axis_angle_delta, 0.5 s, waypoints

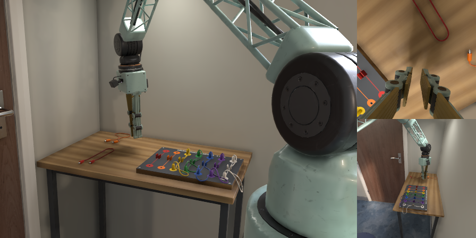R 674 -642 884, -8 -3 -100, 72 -69 -3, 20. Base. Camera 85 531 1284, 32 -91 -25, -94 -34 3

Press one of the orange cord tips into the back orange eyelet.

position: 10.0 -8.3 -2.2; rotation: -0.06 -0.10 0.99 15.1
base: 0.0 0.0 0.0
